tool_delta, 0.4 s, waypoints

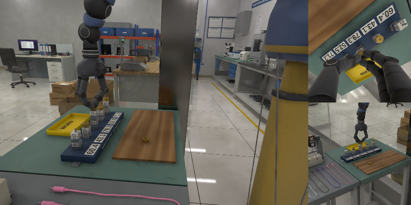R -234 240 719, -1 100 -1, -68 -1 -73, 0, tips 0 -7 172, 15 18 177, -15 9 176. Base. Camera 373, 1 31 95, 100 -3 0

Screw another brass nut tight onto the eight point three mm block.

R499498504501500501530t500478504i500507501m500518502 B500500500
